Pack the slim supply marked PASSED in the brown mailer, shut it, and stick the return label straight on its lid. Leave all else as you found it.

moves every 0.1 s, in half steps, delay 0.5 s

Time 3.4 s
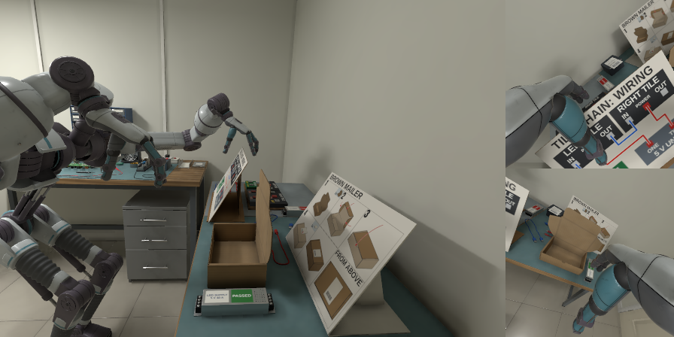C514 R427547406500600500600500491119t521486652i530630654m506630655e333554339 L489552555500600500400500509119t522514652i530370654m506370654e409554643

hold
R500498500 L500496500
R500490500e503496501 L500488500e504504494
R500480500e505490502 L498478501e506502489
R498470501e506482504 L498470501e505494487
R498462501e506476504 L498464501e503484486
R498452501e507468506 L500452500e503474486
R500446500e509462505 L500446500e505468485
R500444500e513464505 L499444498e506468482
R500448500e510464504 L499446498e505466485
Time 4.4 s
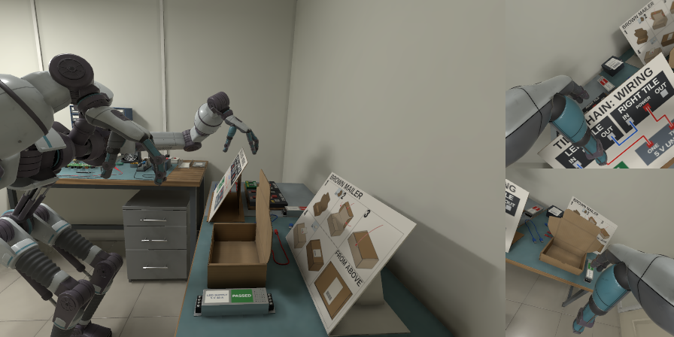C514 R427544406500600500600500491119t521486652i530630654m506630655e334552339 L489549555500600499400501509119t522514652i530370654m506370654e410554641

R500452500499500498500e506462504 L502452499e501464491
R500458500e501464502 L500458500e500468494
R500460500e503468503 L500460500499500498500e500470494
R500460500e503468503 L500460500e500472494
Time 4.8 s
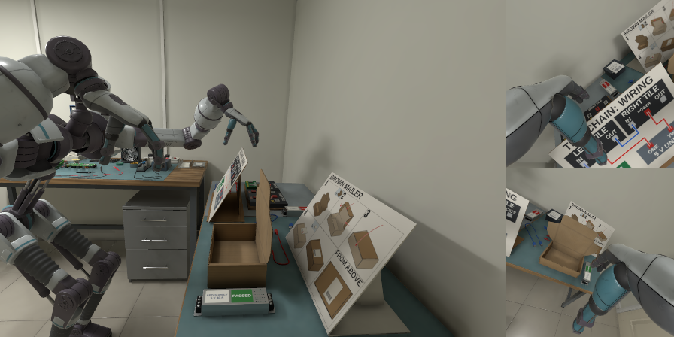C514 R426534406500600500600500491119t521486652i530630654m506630655e336545340 L489539555500600499400500509119t522514652i530370654m506370654e411548638

R500464500e501466502 L500464500e500470494
R500466500e501468502 L500466500e500472494
R500468500e499470503 L500466500e498470494
R500460500e499462503 L500460500e497464493
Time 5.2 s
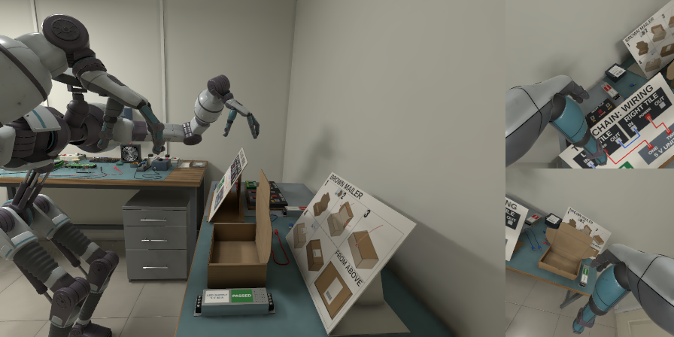C514 R426525406501600500600499491119t521486652i530630654m506630655e337540341 L489530555500600500400500509119t522514652i530370654m506370654e411542636

R500454500e499454503 L500452500e497458493
R498448501e499452503 L500448500e499456492
R498454501e497456503 L497454499502500499500e497458493
R500450500e499454503 L497450499e497456493
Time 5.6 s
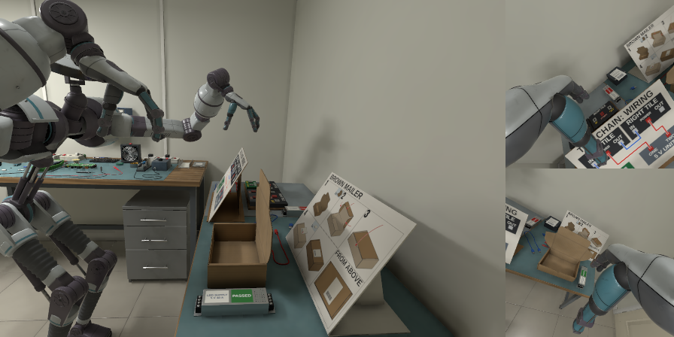C514 R426517406501600500600499491119t521486652i530630654m506630655e338532342 L489522555501600499400501509119t522514652i530370654m506370654e411535635

R500452500e496452502 L500452500e495458493
R500452500e494454502 L501452502e495458493
R500454500e493454503 L500454500e493458494
R500452500499500498500e490452502 L498452501e491456495
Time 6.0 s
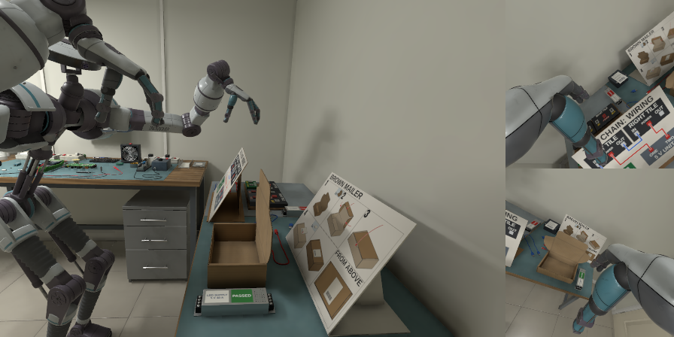C514 R426507406501600500600499491119t521486652i530630654m506630655e337522342 L489512555501600499400501509119t522514652i530370654m506370654e410526633

R498452501e490452502 L497452499e491456493
R498454501e491452504 L497454499e489456494
R498452501e489450505 L500452500499500498500e488454492
R500458500e484448504 L501456502e486456493
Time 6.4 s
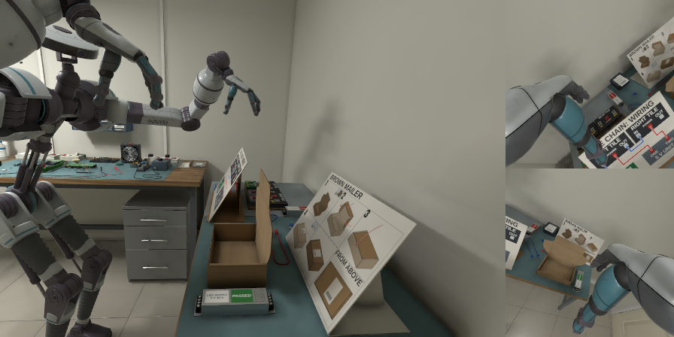C514 R426498406501600500600499491119t521486652i530630654m506630655e337513343 L489503555502600500400502509119t522514652i530370654m506370654e409518632

R500460500e484450504 L500460500e485458491
R500464500e484454504 L502466499e485460489
R502472499500500500500e483458505 L502474499501500502500e482466488
R504482498501500502500e481464506 L504486498e482474488
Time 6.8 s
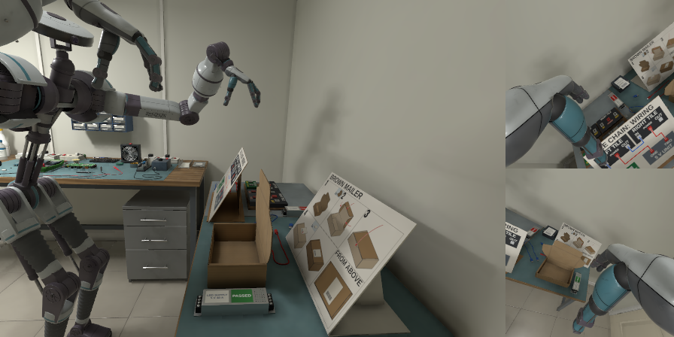C514 R426488406502600499600498491119t521486652i530630654m506630655e335502344 L488493555502600500400502509119t522514652i530370654m506370654e407508630

R504494500e489478505 L504498498501500502500e488490487
R504506500501500502500 L504510498e496506491
Le502512495
hold
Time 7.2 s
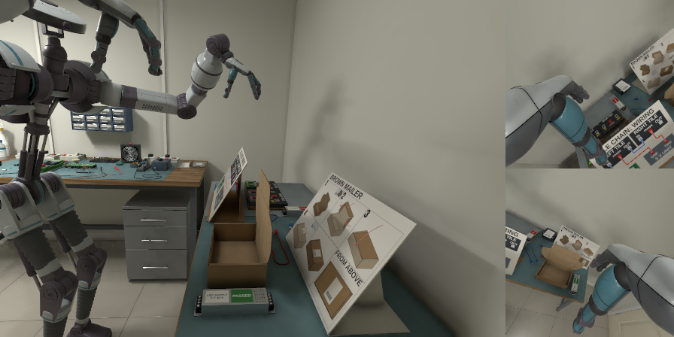C514 R426480406502600499600498491119t521486652i530630654m506630655e332493345 L489485555502600499400502509119t522514652i530370654m506370654e404500628

L498488501
L496494502500500500500
hold
L500496500 B504499499
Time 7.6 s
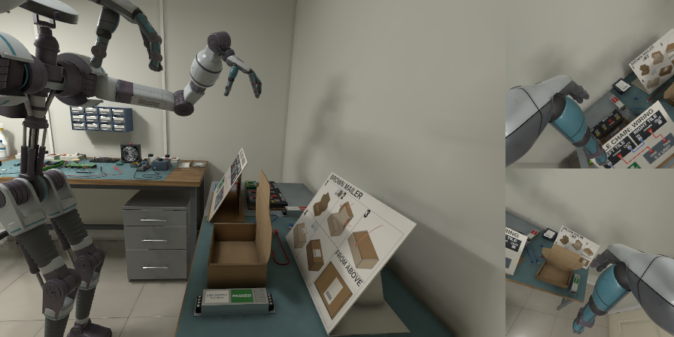C514 R427479406500600500600500491119t521486652i530630654m506630655e331490345 L489485555500600500400500509119t522514652i530370654m506370654e402500626

B513497497
B527494494
B541492490
B553489488
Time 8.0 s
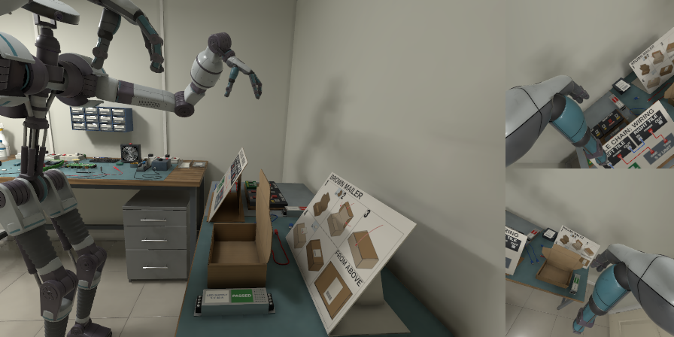C514 R427479406500600500600500491119t521486652i530630654m506630655e331490345 L489485555500600500400500509119t522514652i530370654m506370654e403500626

B560487486
B564486485
B565486484
B562487485
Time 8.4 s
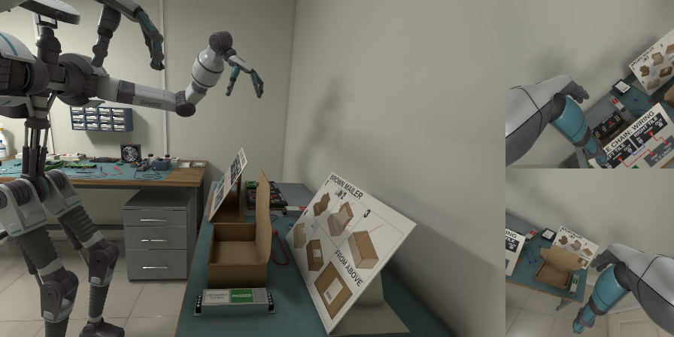C514 R430478403501600500599499490119t521486652i530630654m506630655e337490342 L495484551501600499401501510119t522514652i530370654m506370654e413500622

B556488487
B546490489
B535492492
B522495495
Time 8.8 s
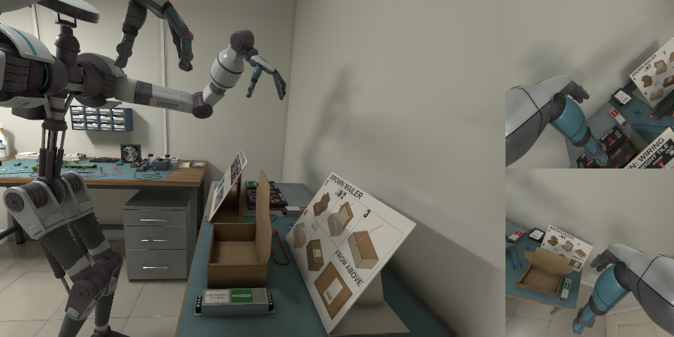C514 R452480389500600500599500486119t521486652i530630654m506630655e355490332 L522485535500600500401500514119t522514652i530370654m506370654e443500608

hold
hold
hold
hold
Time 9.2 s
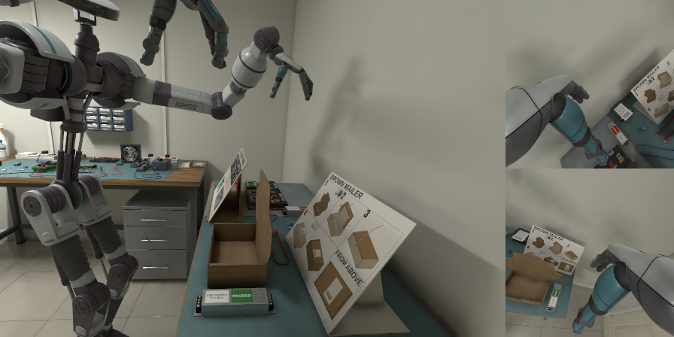C514 R468480377500600500598500483119t521486652i530630654m506630655e366490325 L543485521500600500402500518119t522514652i530370654m506370654e461500599

hold
hold
hold
hold
